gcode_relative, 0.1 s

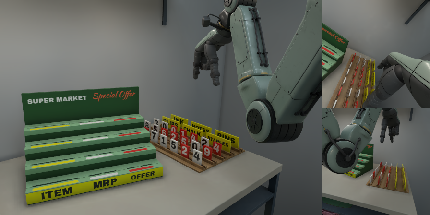R 586 -29 283, 0 0 -100, 100 0 0, 81, tips 20 -13 147, 20 121 150, 8 52 89, -13 49 80. Base. Camera -169 424 416, 90 -35 -27, -36 -93 3

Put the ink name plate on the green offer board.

G91 G1 X2.4 Y-0.3 Z-0.9 A0.0 B0.0 C-0.8 S79.5
M100 (index) 0.1 -2.6 0.8
